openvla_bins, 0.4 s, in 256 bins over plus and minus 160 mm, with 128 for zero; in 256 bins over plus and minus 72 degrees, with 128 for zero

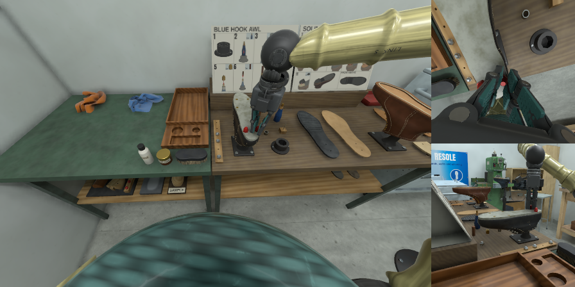R 151 -60 511, 0 66 75, 86 38 -34, 12. Camera 502, 0 -66 -75

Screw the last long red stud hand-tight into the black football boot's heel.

128 128 128 128 175 180 0
